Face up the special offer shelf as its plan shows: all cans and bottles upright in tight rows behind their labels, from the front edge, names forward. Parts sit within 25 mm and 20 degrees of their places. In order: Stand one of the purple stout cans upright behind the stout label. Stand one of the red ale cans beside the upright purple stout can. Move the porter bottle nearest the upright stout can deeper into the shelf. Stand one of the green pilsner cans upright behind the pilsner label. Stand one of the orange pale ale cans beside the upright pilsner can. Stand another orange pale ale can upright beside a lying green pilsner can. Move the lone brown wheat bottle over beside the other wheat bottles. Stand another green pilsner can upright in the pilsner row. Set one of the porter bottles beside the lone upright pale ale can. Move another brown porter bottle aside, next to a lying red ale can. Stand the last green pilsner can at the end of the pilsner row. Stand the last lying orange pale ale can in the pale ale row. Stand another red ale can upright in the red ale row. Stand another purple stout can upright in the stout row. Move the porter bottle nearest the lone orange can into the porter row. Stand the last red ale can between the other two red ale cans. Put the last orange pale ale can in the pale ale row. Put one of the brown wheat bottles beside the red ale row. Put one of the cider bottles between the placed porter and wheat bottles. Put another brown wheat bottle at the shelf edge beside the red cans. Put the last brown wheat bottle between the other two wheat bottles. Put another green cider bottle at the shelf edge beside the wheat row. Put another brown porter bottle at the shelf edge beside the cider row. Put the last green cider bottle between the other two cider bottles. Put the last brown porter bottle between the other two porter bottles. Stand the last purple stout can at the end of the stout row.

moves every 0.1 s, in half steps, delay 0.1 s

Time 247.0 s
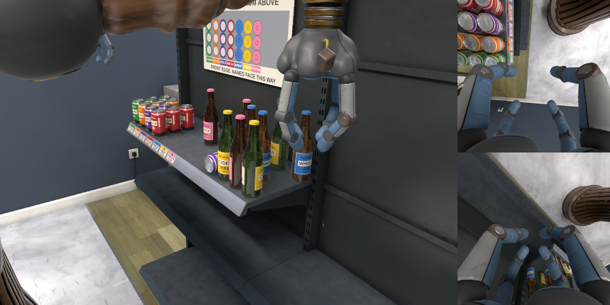C522 R535549393500600499443500582039t500470679i530500679m500530678r471500678e460499322 L357547623500600499493499400100t500560679i559500679m500440679r441500679e257472595

B502519501
hold
hold
hold
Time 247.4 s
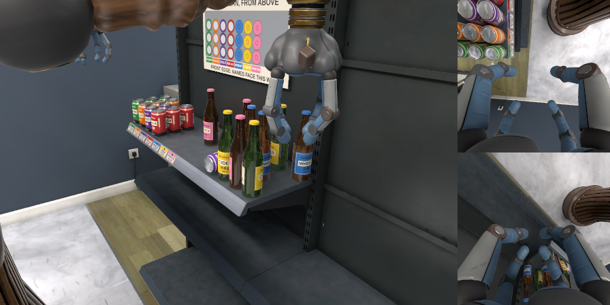C522 R533550398500600500443500582039t500471679i530500679m500530678r471500678e455499331 L354546628500600500493500400100t500560679i559500679m500440679r441500679e252471604

hold
hold
hold
hold
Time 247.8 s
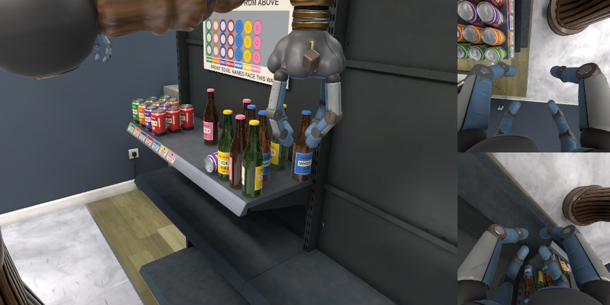C522 R533550397500600500443500582039t500471679i530500679m500530678r471500678e456499330 L355546628500600500493500400100t500560679i559500679m500440679r441500679e253472604

hold
hold
hold
R499496497 L499496497
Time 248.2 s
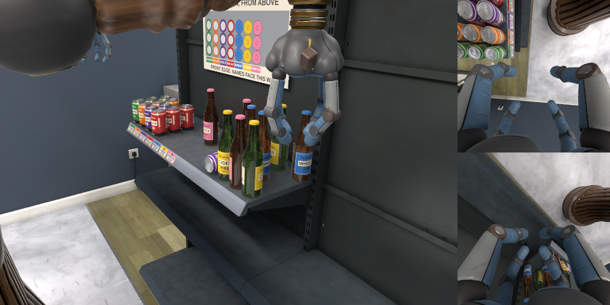C522 R533550398500600500443500582040t500471679i530500679m500530678r471500678e455499330 L354546628500600500493500400100t500560679i559500679m500440679r441500679e252472604

R497484501e503486503 L497486501e503486503
R497468503e503468503 L497470503e503470503
R496454501e503458503 L496458501e503460503
R496446499e503454503 L496448499e504454501
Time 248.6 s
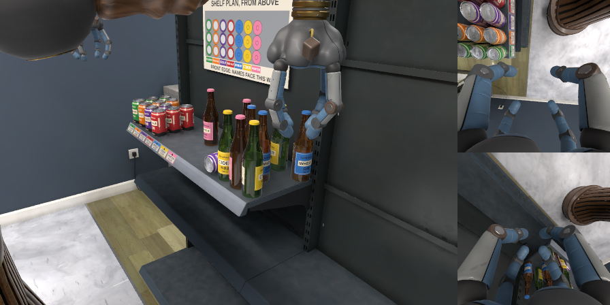C522 R533545398500600500443500582040t500471679i530500679m500530678r471500678e456496330 L354541628500600500493500400100t500560679i559500679m500440679r441500679e253468604

R497450497e503456503 L497450497e504456501
R497458497e503460503 L496458499e503460503
R498458499e503460503 L498458499e503460503
R497460501e503460503 L498460499e503460503
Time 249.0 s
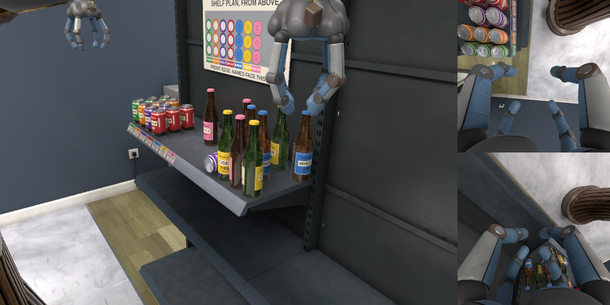C522 R533534397500600500443500582040t500471679i530500679m500530678r471500678e456486330 L354531628500600500493500400100t500560679i559500679m500440679r441500679e252458603

R497462501e503462503 L498464499e503462503
R496470499e502466501 L497472501e502466505
Re502480501 Le502482505
hold
